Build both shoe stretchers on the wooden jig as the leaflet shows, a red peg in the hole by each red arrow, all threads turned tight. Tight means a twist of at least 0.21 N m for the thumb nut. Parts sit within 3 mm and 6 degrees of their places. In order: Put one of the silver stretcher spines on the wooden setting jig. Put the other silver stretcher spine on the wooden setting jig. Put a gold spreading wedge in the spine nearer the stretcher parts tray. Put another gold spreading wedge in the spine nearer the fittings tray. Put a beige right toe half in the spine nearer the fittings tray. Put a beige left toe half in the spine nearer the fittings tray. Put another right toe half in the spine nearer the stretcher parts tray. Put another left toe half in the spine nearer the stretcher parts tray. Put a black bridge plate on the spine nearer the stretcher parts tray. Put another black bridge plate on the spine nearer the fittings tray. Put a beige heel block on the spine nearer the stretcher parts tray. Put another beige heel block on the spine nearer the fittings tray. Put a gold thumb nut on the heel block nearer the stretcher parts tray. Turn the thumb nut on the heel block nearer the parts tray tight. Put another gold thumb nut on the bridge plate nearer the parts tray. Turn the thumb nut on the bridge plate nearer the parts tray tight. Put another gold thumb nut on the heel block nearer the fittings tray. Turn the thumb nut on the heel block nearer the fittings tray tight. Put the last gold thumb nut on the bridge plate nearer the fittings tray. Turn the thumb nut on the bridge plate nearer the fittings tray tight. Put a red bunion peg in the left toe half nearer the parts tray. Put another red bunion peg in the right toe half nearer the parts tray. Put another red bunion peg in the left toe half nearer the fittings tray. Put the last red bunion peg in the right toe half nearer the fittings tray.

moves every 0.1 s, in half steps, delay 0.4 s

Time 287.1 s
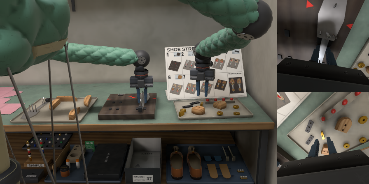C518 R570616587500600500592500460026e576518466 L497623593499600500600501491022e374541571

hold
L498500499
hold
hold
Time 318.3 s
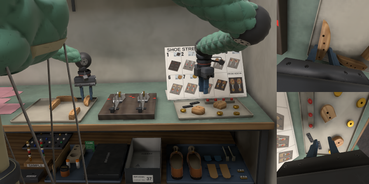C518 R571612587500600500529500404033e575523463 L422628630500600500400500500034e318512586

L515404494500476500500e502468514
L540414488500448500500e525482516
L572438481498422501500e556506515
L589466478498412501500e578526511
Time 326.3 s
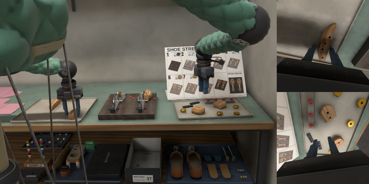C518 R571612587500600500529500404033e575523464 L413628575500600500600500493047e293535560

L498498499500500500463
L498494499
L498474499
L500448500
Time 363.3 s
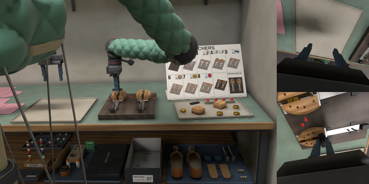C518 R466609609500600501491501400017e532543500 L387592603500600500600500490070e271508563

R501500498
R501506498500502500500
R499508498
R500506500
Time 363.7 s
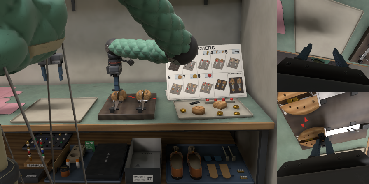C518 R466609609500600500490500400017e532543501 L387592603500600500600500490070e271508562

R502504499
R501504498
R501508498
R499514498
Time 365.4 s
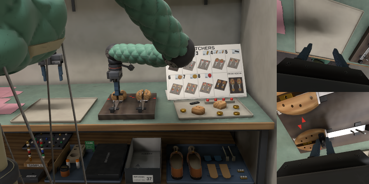C518 R466616609500600500489500401027e529545500 L387592603500600500600500490070e271508563

R550444494500492500500e535470505
R583454492500488500500e547468490
R597478490501486502500e545474483
R608490492500484500500e544476481
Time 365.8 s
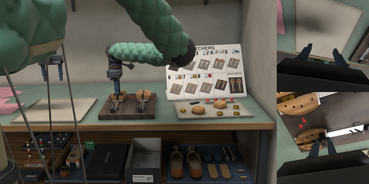C518 R466612609500600500489500401025e532543500 L387592603500600500600500490070e271508563

R607494490500484500500e542476481
R605496490500484500500
R607496490500484500500
R607498490500484500500
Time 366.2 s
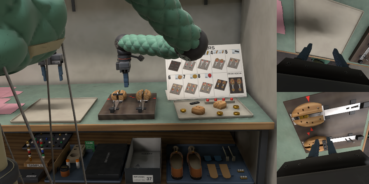C518 R484605608500600500499500400025e545537495 L388592603500600500600500490070e271508563

R605498490500484500500e532476487
R609498489500484500500e530474487
R605496490500484500500e524478489
R607498490500484500500e521480492
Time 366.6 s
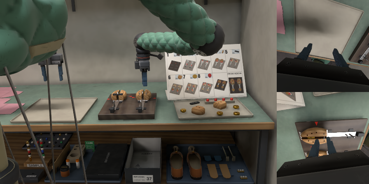C518 R507604606500600500511500401025e555533488 L387592603500600500600500490070e271508562

R604500491500484500500e517482495
R604506491500486500500e512486497
R605516490500486500500e506490500
R595530491500486500500e496498507
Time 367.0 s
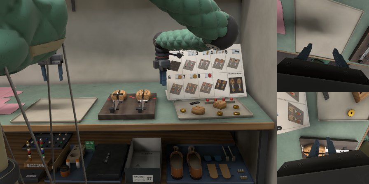C518 R530604604500600500523500403025e563527482 L387592603500600500600500490070e271508562

R583548491502486499500e487508514
R557556494502490499500e479514521
R530550495499494498500
R512532497
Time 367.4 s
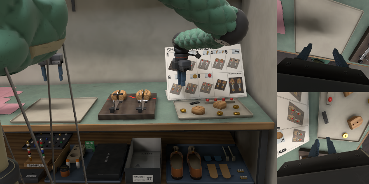C518 R553608603500600500534500406025e567524479 L387592603500600500600500490070e271508562

R501512498502498499500
R499500496
hold
hold
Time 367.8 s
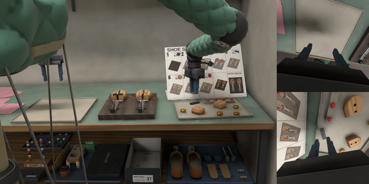C518 R563619602500600499540499409025e565526480 L388592603500600500600500490070e271508562

R501514498
R501530498
R499540498
R499536498
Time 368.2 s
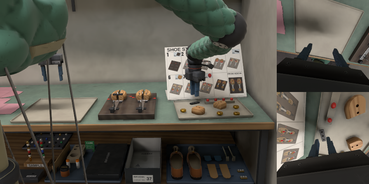C518 R563620602500600500541500409025e565527479 L387592603500600500600500490070e270508562

R501526496
R501516498
hold
hold
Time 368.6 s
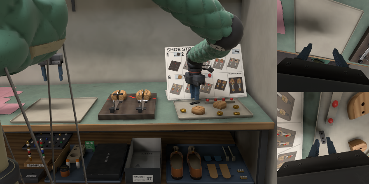C518 R563627602500600500541500409025e561530481 L387592603500600500600500490070e271508562

R501498496500500500475
hold
hold
hold
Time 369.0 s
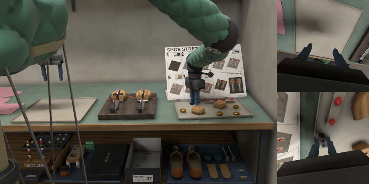C518 R563630602500600500541500409025e560531482 L387592603500600500600500490070e271508562

R501492498
R501472498
R498448499
R485422498500506500500e514474506
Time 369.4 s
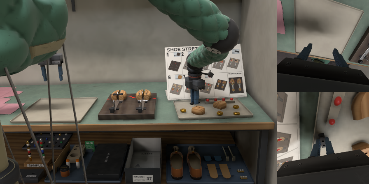C518 R563630602500600500541500409017e560531482 L387592603500600500600500490070e271508562

R468408499500512500500e516472506
R442416500500516500500e503484512
R413440502498520501500e487500520
R399464504498522501500e477510528
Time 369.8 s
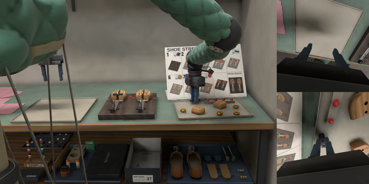C518 R563623602500600500540500409017e564528479 L387592603500600500600500490070e270508562

R395478504501522502500e471518529
R388486503501524502500e463524531
R393494504500524500500e458526535
R388498503500524500500e452528537
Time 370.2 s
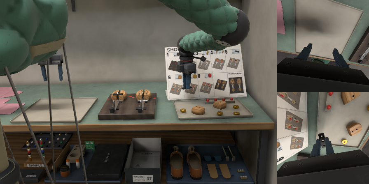C518 R548608603501600500528500404017e565526480 L387592603500600500600500491070e271508562

R390496503500524500500e450528537
R394498502501522502500e449528538
R399504502501520502500e446530537
R428512502500516500500e453526530
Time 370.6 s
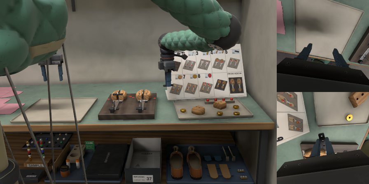C518 R524606604500600500510500401017e559531484 L387592603500600500600500490070e271508562

R454518499500512500500e464520525
R480512497
R495502497
hold
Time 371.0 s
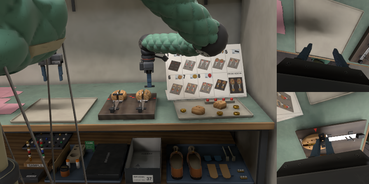C518 R502607605500600500494500400017e550536489 L387592603500600500600500490070e271508562

hold
R499502498
R500508500
R500510500
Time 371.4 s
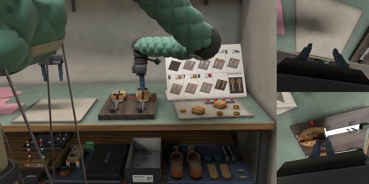C518 R498609606500600500491500400017e549538490 L388592603500600500600500490070e271508562

R499506498
R501504498
R501506498
R501512498
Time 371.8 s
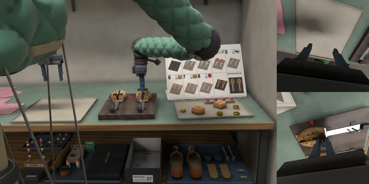C518 R498611606500600500491500400017e548538490 L387592603500600500600500490070e271508562

R501516496500502500500
R501514496
R501508498
hold
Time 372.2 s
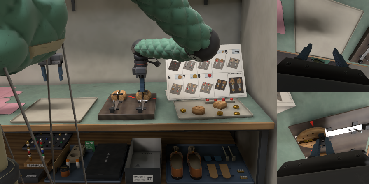C518 R498613606500600500491500400017e547539490 L387592603500600500600500490070e271508562

R501498498
hold
hold
hold
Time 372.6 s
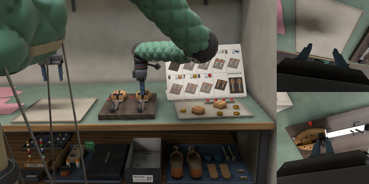C518 R498616606500600500490500401017e546540490 L387592603500600500600500490070e271508562

hold
R502500499
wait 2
R501500498501500502510
R501500498501500502508
R501500498500500500500
hold
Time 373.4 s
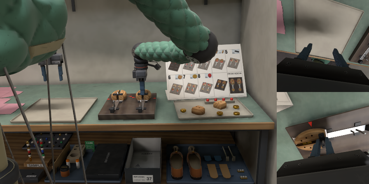C518 R498616606500600500490500401017e546540490 L387592603500600500600500490070e271508562

R501494498
R501474498
R507454494500494500500
R531444478500466500500
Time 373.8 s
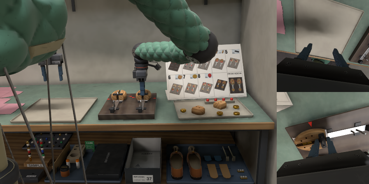C518 R498616606500600500490500401025e546540490 L387592603500600500600500490070e271508562

R558448462500438500503e555454482
R580466452501420502500e566448468
R589484447501414502517e562454461
R592496444500412500500e555460459
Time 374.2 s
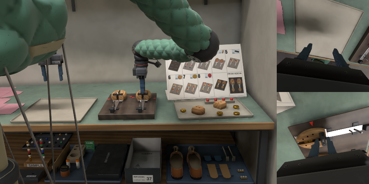C518 R499610605500600500495500400025e551537488 L387592603500600500600500490070e271508562

R593496446500410500515e552460458
R588498445498412501500e546462457
R588498445498412501510e542462459
R589498447500412500500e538462460
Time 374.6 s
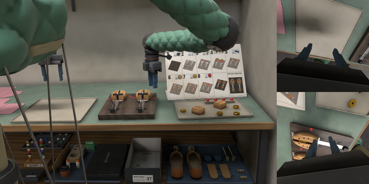C518 R516604595500600500553500415042e566526477 L388592603500600500600500490070e271508562

R590504445500412500500e535466456
R592510444500412500500e531470458
R587520448500414500500e523478464
R578540452500418500500e513490473
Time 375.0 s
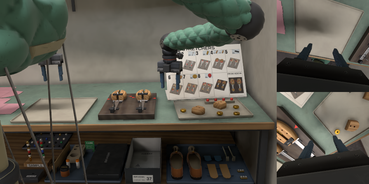C518 R536604584500600500594500466067e577517466 L387592603500600500600500490070e271508562

R565556460500430500500e502504487
R540554474500450500500
R518542489500470500500
R503522497502486499500
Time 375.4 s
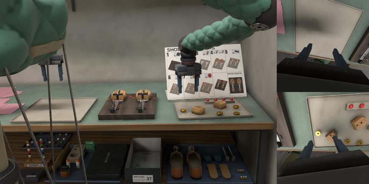C518 R555608572500600500595500531067e584511455 L388591603500600500600500490070e271508562

R499506496
hold
hold
hold
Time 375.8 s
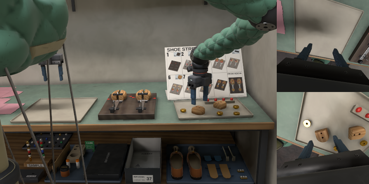C518 R563620568499600500579501561067e584513453 L388592603500600500600500490070e271508562

hold
R498498501
hold
hold
